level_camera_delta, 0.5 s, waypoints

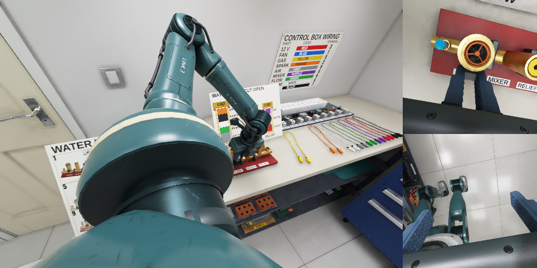R 355 164 -259, 0 100 0, 33 0 -95, 110. L 154 437 405, -8 97 25, 95 0 31, 15. Base. Head 71 38. Camera 532, 0 62 79, 100 0 0

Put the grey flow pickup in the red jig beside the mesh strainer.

R500500500 L500503500499500500513 B500500500
